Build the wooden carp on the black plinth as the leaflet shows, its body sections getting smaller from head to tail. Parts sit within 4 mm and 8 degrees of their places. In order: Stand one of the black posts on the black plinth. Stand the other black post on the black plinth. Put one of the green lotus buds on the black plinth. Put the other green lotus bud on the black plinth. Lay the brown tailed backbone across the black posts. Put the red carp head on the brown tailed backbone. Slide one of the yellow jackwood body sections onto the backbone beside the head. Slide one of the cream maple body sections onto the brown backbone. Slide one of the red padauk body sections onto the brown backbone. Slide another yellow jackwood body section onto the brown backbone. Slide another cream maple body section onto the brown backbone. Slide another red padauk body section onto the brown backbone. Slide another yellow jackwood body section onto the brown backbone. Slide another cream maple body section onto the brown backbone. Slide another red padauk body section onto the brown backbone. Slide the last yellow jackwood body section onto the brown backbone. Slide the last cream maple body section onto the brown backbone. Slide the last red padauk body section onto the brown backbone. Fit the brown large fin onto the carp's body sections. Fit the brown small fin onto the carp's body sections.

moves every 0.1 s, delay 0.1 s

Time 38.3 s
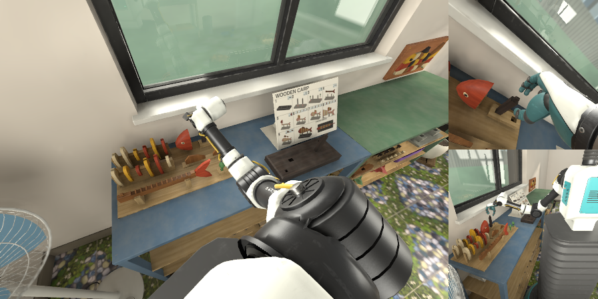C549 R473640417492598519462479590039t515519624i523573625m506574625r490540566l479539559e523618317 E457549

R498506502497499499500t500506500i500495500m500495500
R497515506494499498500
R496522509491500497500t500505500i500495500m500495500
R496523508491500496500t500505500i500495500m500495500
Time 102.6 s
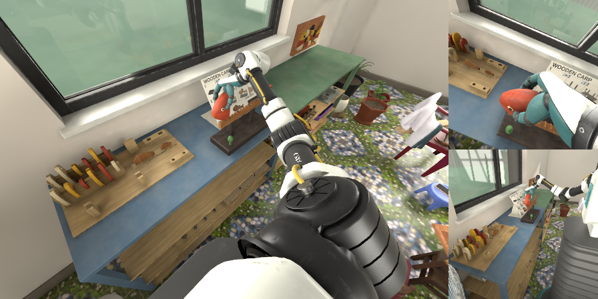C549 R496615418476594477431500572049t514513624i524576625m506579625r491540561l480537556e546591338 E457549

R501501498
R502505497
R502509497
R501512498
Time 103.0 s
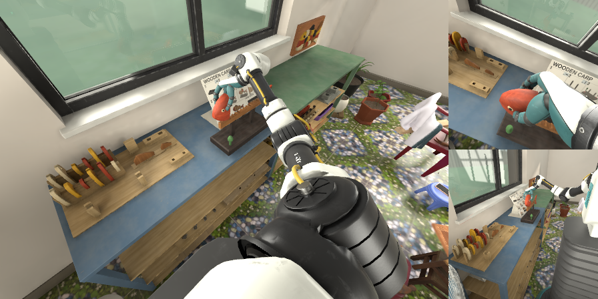C549 R497616418476594477431500572049t514513624i524576625m506579625r491540561l480537556e547591337 E457549

R500515498
R500519498
R500522498
R500524498
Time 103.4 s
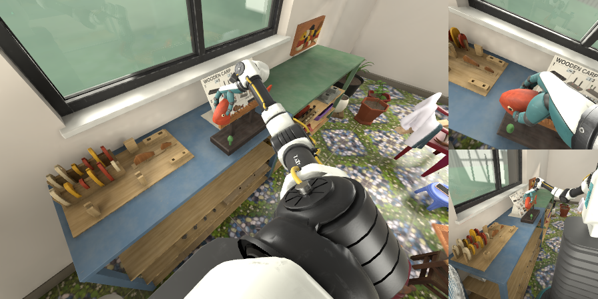C549 R497624418476594477431500572049t514513624i524576625m506579625r491540561l480537556e547593336 E457549

R500521498
R500517498
R500509499
R501503498
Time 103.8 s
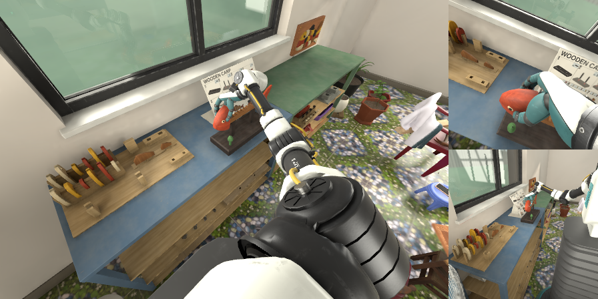C549 R497632418476594477431500572049t514513624i524576625m506579625r491540561l480537556e545596335 E457549

R500498498
hold
hold
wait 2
R501499499
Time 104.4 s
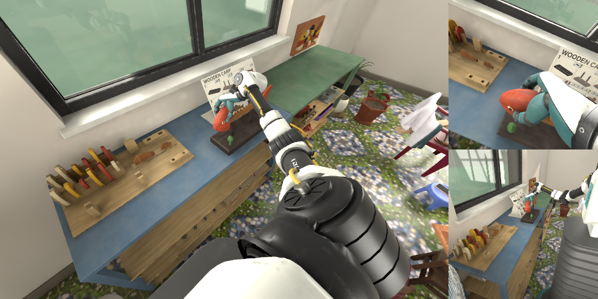C549 R497633418476594477431500572049t514513624i524576625m506579625r491540561l480537556e545596335 E457549

R502501500
R501503500
R501503499
R501501499
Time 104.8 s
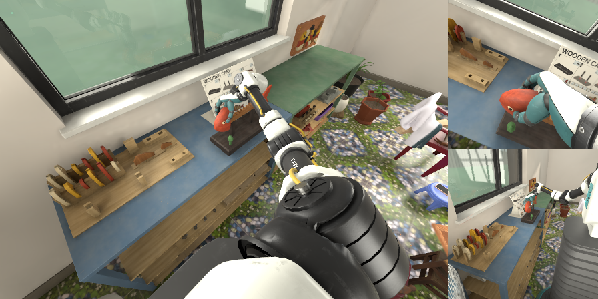C549 R497634418476594477431500572049t514513624i524576625m506579625r491540561l480537556e545596335 E457549

R502500499
R501501499
R500503498
R499503498
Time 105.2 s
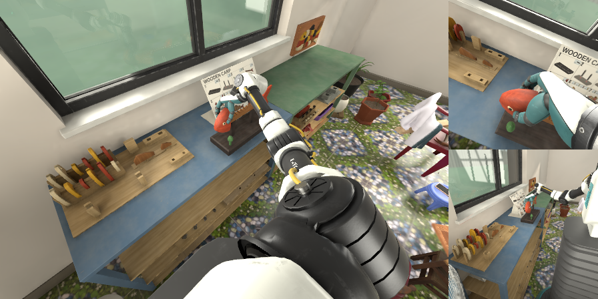C549 R498636419476594477431500572049t514513624i524576625m506579625r491540561l480537556e544596335 E457549

R499502498
R499501498
hold
hold
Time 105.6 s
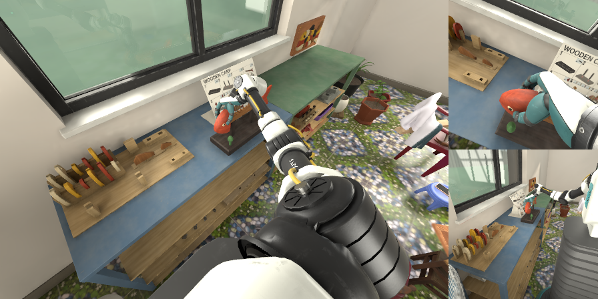C549 R497637419476594477431500572049t514513624i524576625m506579625r491540561l480537556e544597335 E457549

hold
Rt501511499i499494499m500494499l500499501
R500496498t500504500i500498500m500498500
Rt500499500i500501500m500501500l500501500
R500494498t500497500i500503500m500503500l500501499
R500488497t500495500i500505500m500505500
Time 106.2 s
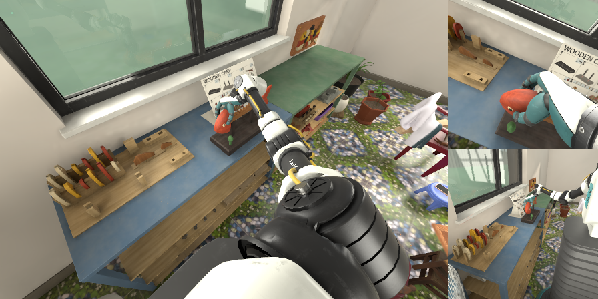C549 R497637419476594477431500572052t514511624i524577625m506580626r491540561l480537556e544597335 E457549

R501480498t501485500i500517500m500515500r500500502l500500501
R501473498t501489500m500513500r500501503l500501503
R500470498r499501503
R500468498r499500502l500501502
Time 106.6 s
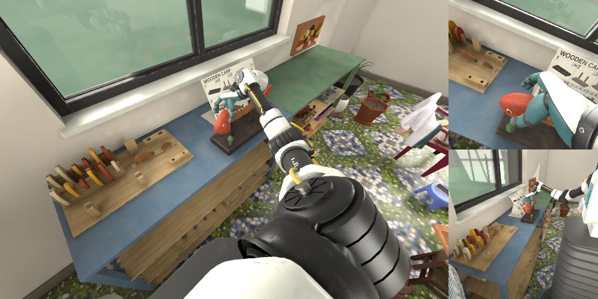C549 R497630419476594477431500572079t515499624i524593625m506594626r491540563l479538558e545595335 E457549

R499469498r500500502
R500473498
R500478498t500501500
R500486499r500500501
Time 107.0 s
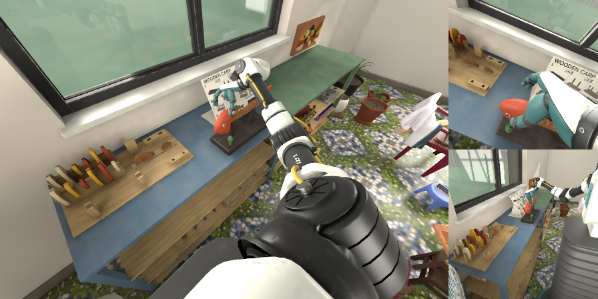C549 R497620418476594477431500573081t515499624i524594625m506595626r490541565l479539559e546592337 E457549

hold
R500498498
hold
hold
hold
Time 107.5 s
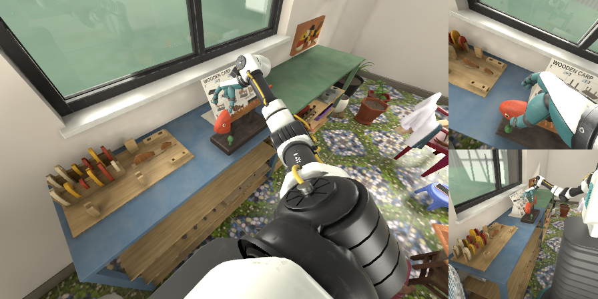C549 R497618419476594477431500572080t515499624i524594625m506595626r490540566l479539559e546591337 E457549

hold
Rt500499500i499502500m500494499
Rt500495500i496506500m499476492
Rt500491499i494509499m499456472
Rt500490499i493508498m500459457
Rm503478462
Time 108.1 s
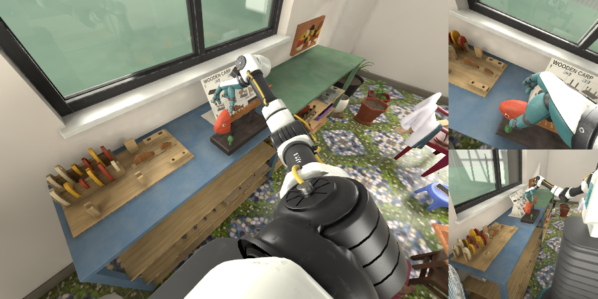C549 R497618419476594477431500572074t515494624i520601625m503567615r490540566l479539559e546591337 E457549

Rm501493478
Rm500499492
Ri500501500m500499496
hold
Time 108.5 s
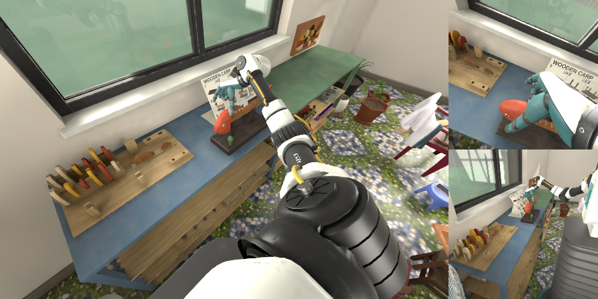C549 R497618419476594477431500572072t515488623i515605623m506544576r490540566l479539559e546591337 E457549

B503502507
B510506521
B518510537
B525515551
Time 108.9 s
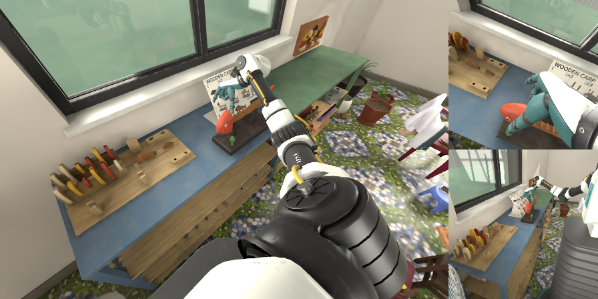C549 R497617419475594477431499573072t515488623i515606623m506544574r490540566l479539559e544591338 E457549

B530519562
B534521570
B534522573
B534522573
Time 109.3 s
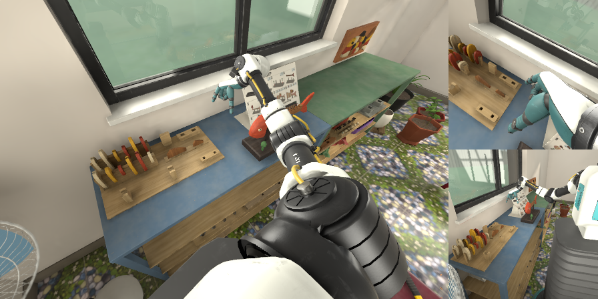C549 R497618418476594477431500572072t515488623i515606623m506544574r490540566l479539559e546591337 E457549

B533521570
B528518561
B523514550
B516510535
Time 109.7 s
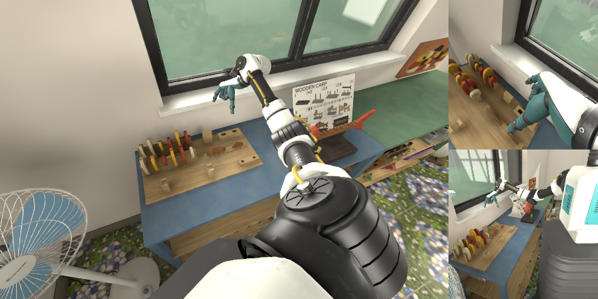C549 R498618418476594477431500572072t515488623i515606623m506544574r490540566l479539559e548591337 E457549

B509505519
hold
hold
hold
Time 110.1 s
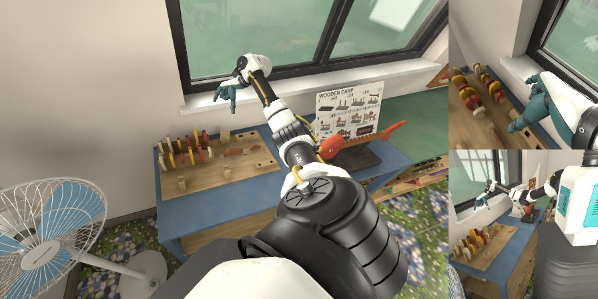C549 R499618418476594477431500572072t515488623i515606623m506544574r490540566l479539559e549591337 E457549

hold
hold
R487499497502503500500t500505501i500496501
R478498496504507500500t500509501i500489502
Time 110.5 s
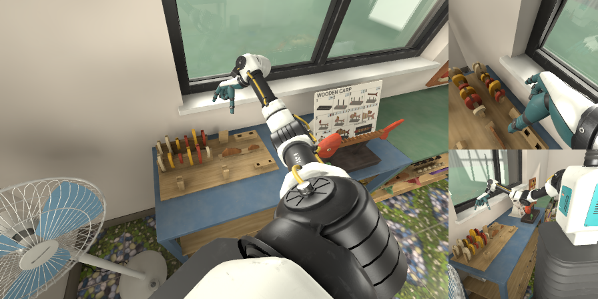C549 R497618419476594477431500572072t515488623i515606623m506544574r490540566l479539559e546591338 E457549

R466498493506511500500t500508501
R460497490507514500500i500495501
R455498487508516500500t500506501i500494501r500500499l500501500
R456499485508517500500t500501500i500499500r499500500
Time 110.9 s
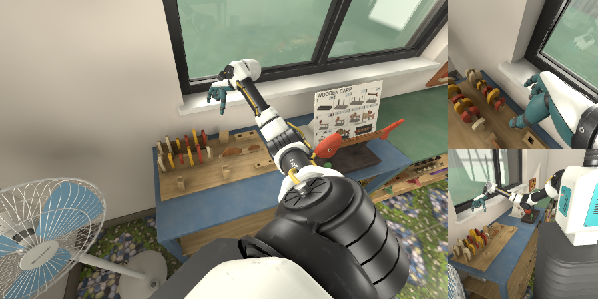C549 R486618417473595486441495580058t515497624i515596625m506544574r490540566l479539559e543598334 E457549

R459503482509516500500t500504501i500496501
R464510481509516500500t500499500i500502500r500500501
R472525483507513500500
R479539487505510500500i500502499
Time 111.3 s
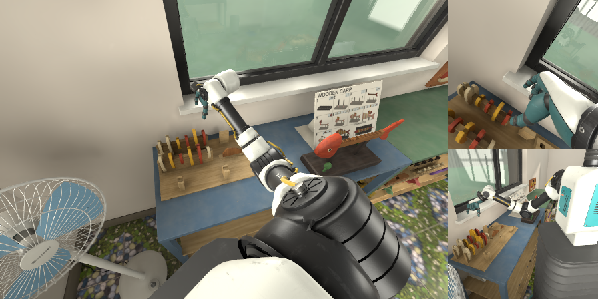C549 R471619412472596503459485590053t515500625i515593626m506544574r490540566l479539559e532611325 E457549

R485547491504507500500
R489548494503505500500
R492538496502503500500
R494526497501502500500
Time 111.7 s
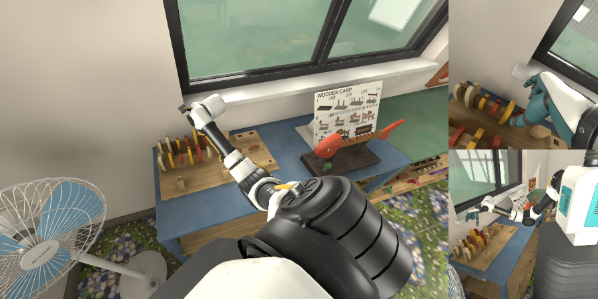C549 R464636409472596511469481593055t515499625i515594625m506544574r490540566l479539559e524620315 E457549

R496513497
hold
R500500498
hold
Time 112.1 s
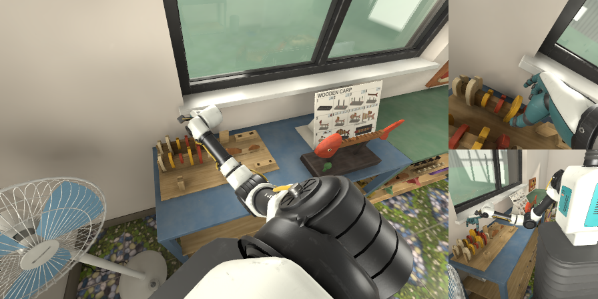C549 R463643409473595512471480594055t515499625i515594625m506544574r490540566l479539559e522621312 E457549

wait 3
R500497499
hold
R500497500
hold
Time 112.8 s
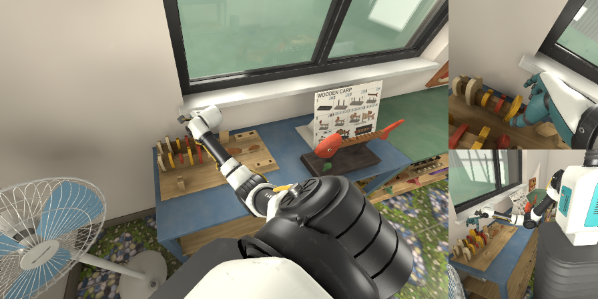C549 R463644409473595512471480594055t515499625i515594625m506544574r490540566l479539559e522621312 E457549

hold
hold
R500506502498500499500t500503500i500495500
R499513505496500499500
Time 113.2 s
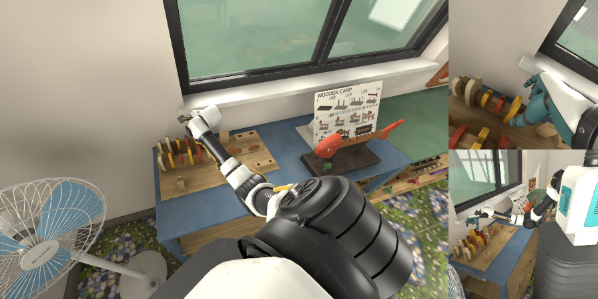C549 R463644409473595512471480594055t515499625i515594625m506544574r490540566l479539559e522621312 E457549

R498519507494500498500i500495500
R498520507494500498500t500503500i500495500
R499521505493501497500i500495500
R499520503492501497500t500503500i500495500
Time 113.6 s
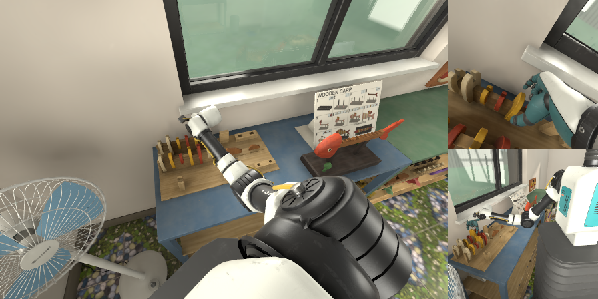C549 R462651412475597505471488595047t515503625i515587625m506544574r490540566l479539559e519619315 E457549

R499517500492500497500t500503500i500495500
R499514500493500498500i500495500
R500508499495500499500t500503500i500495500
Ri500495500
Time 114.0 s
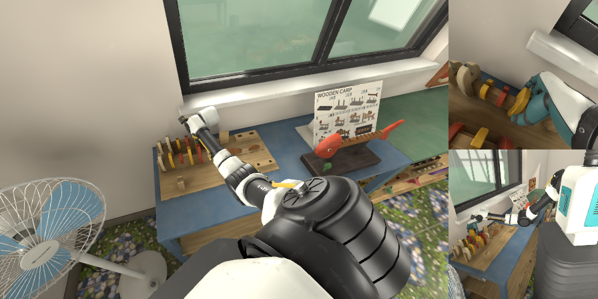C549 R462659412478597495471499596041t515506625i515581625m506544574r490540566l479539559e514616318 E457549

Rt500503500i500495500
Ri499500500
Rt500503500i500501500
Rt500503500
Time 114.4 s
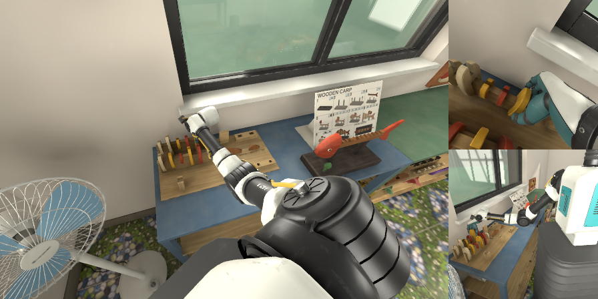C549 R462659412478597493471500596038t515509625i515579626m506544574r490540566l479539559e514615319 E457549

Rt500504500
Rt500500499i500498500
Rt500504499i500493499m500500499r500500499l500500499
Rt501508500i501488499m500500497r500500497l500500497
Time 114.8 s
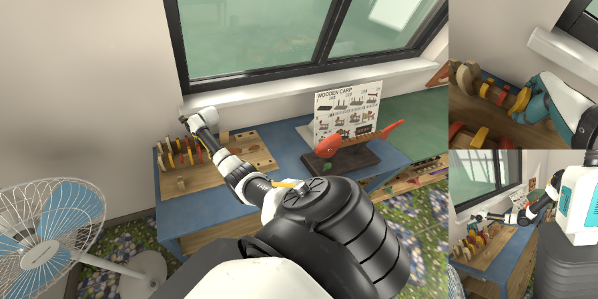C549 R462659412479597493471500596037t515510624i515580625m506544574r490540566l479539559e514615319 E457549

Rt501511500i501488499
R500494499t500512499i501487498m500500497r500500497l501501497
R500485498m500500497r500500497l501501498
R500475498501500500500m500500497r500500497l501501498
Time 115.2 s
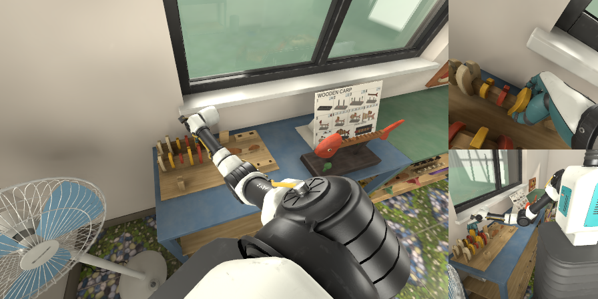C549 R462659412479597493471500596035t515511624i515578625m506544570r490540563l479540556e514615319 E457549

R500468496503500501500t501512499m500500497r500500497l500500498
R501466494505500501500
R502465493506500502500i501488499m500500497r500501497l500500498
R503462491505500501500
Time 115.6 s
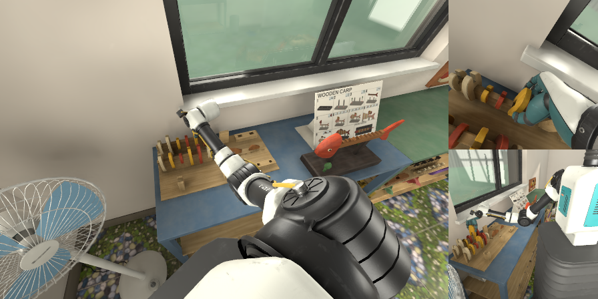C549 R463647411477597498471495596035t515511624i515578625m506544567r490540559l479540553e516616318 E457549

R503459489503500501500m500500497r500501498l500501498
R504454486499500500500
R505450483495499499500m500501498r499501498
R507445484494499498500
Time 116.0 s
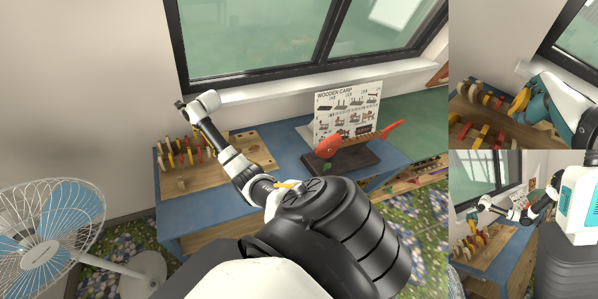C549 R464632407477597500471493596035t515511624i515578626m506544564r490542557l478541551e519617318 E457549

R509443488494498498500
R510442495496496499500
R513442502498495499500
R518447509499492500500
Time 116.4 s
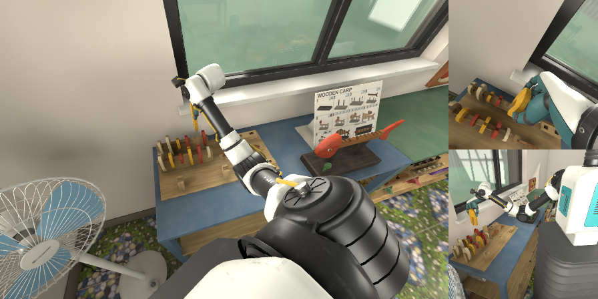C549 R468612404478597494468499595035t515511624i515578626m506545563r490542556l478541551e520611325 E457549

R525456515500489500500
R535470521500485500500
R542484523500483500500
R547493522500482500500
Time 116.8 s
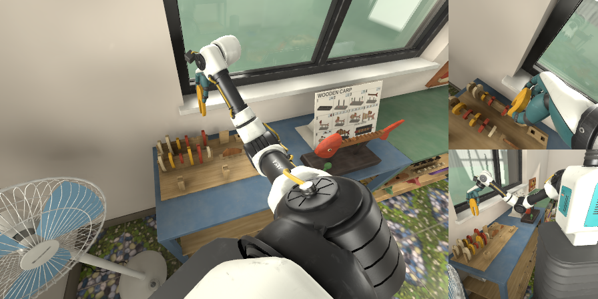C549 R478598410481598490454500589035t515511624i515578626m506545563r490542556l478541551e528599335 E457549

R549497519500482501500
R543497514500485501500
R534497509500489501500
R521498504501493500500
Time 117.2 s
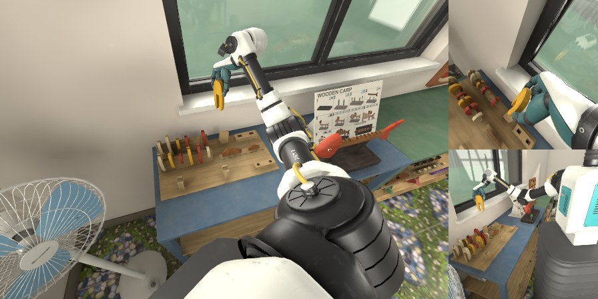C549 R495597417483597486436500577035t515511624i515578626m506545563r490542556l478541551e542589339 E457549

R511498501
hold
R500498499500500500500
hold
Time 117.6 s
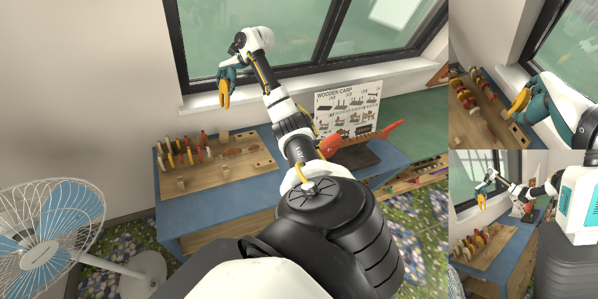C549 R499597418483598486432499574035t515511624i515578626m506545563r490542556l478541551e546586340 E457549

hold
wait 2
R500499497
hold
R500499497
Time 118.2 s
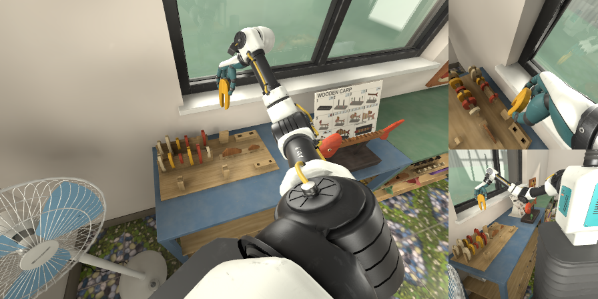C549 R499597419483598485432499574035t515511624i515578626m506545563r490542556l478541551e546586340 E457549

hold
hold
B499499498
B495496491
B489491480
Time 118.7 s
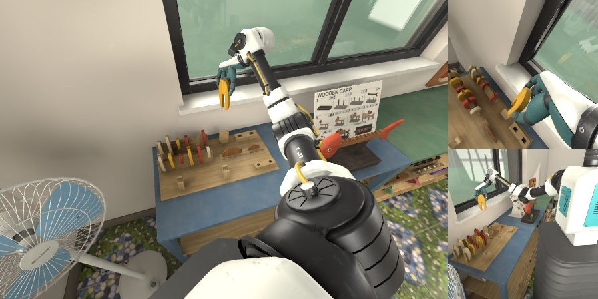C549 R499598418483598485432500574035t515511624i515578626m506545563r490542556l478541551e547586340 E457549

B483486470
R505497497 B477482461
B473478453
B469476446
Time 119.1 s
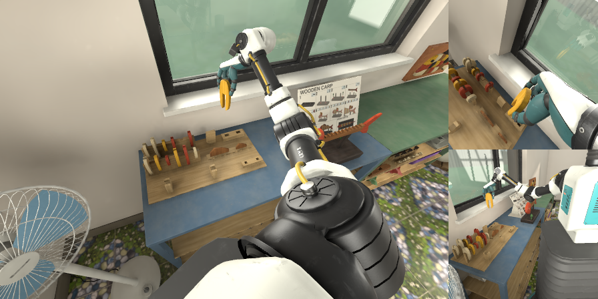C549 R500598418484598485432500574035t515511624i515578626m506545563r490542556l478541551e549586339 E457549

B467474442
B466474441
B466474441
B467475443
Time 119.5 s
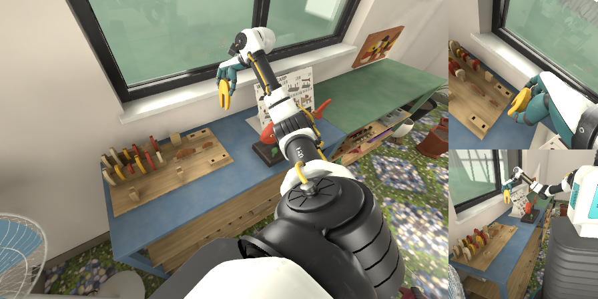C549 R499598418483598485432499574035t515511624i515578626m506545563r490542556l478541551e547586339 E457549

B470477448
B474479454
B479483462
B484487471
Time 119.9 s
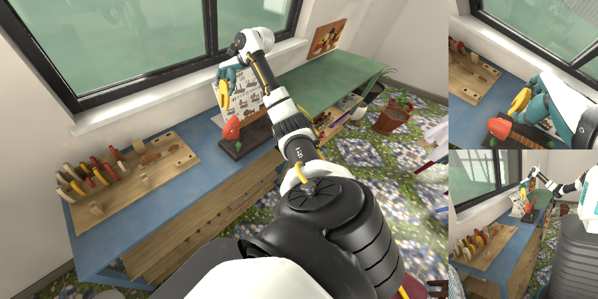C549 R498597418483597486432499574035t515511624i515578626m506545563r490542556l478541551e545586340 E457549

B489491481
hold
hold
hold
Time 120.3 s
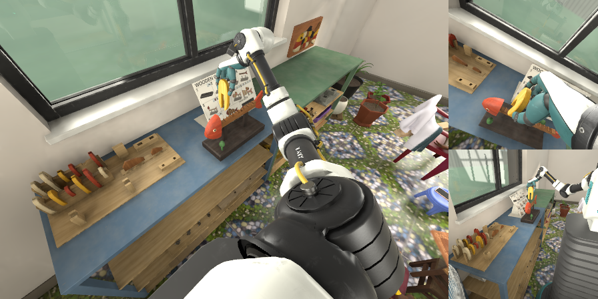C549 R498597418483597486432499574035t515511624i515578626m506545563r490542556l478541551e545586340 E457549

hold
hold
hold
hold
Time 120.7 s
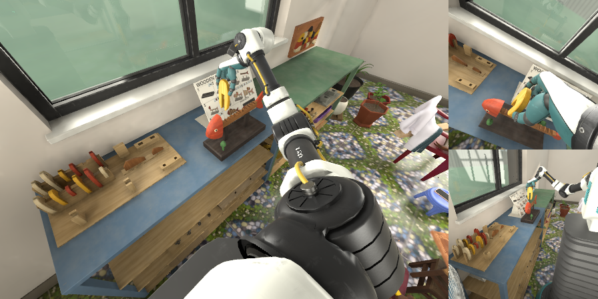C549 R499598418483598485432500574035t515511624i515578626m506545563r490542556l478541551e547586340 E457549

hold
hold
hold
hold
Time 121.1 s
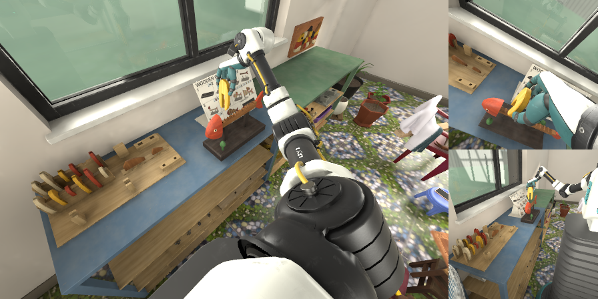C549 R499598418483598485432499574035t515511624i515578626m506545563r490542556l478541551e546586340 E457549

hold
R499508498
R498520499500499500500
R496532499
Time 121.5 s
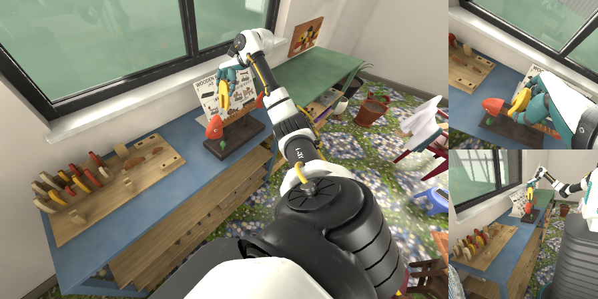C549 R499600418483598485432499574035t515511624i515578626m506545563r490542556l478541551e547586340 E457549

R495535498500499500500
R493530496
R493520494
R494509494
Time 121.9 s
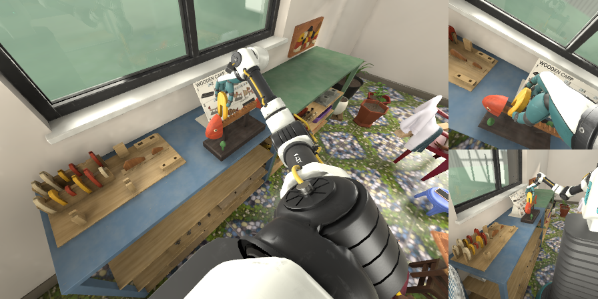C549 R497612418483597485431500573035t515511624i515578626m506545563r490542556l478541551e547591337 E457549

R497503495
hold
hold
hold
